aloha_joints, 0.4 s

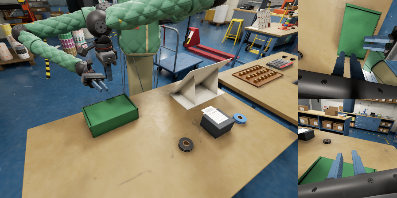R joints 67 72 -90 130 -27 -23 81, 704 -224 194, 79 59 -15, 61 -72 34, 22. L joints 109 10 -105 89 108 -78 12, 753 -176 289, 0 0 -100, -90 -44 0, 14. Torso joints 680. Base. Camera 1326 -65 611, -78 9 -62, 10 99 1
[1.895, 0.167, -1.839, 1.561, 1.894, -1.367, 0.204, 0.12, 1.165, 1.257, -1.571, 2.264, -0.476, -0.400, 1.407, 0.20, 0.680, 0.000, 0.000, 0.000]

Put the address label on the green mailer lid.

[1.892, 0.167, -1.844, 1.516, 1.894, -1.374, 0.165, 0.12, 1.319, 1.039, -1.716, 2.227, -0.378, -0.440, 1.129, 0.23, 0.681, 0.000, 0.000, 0.000]
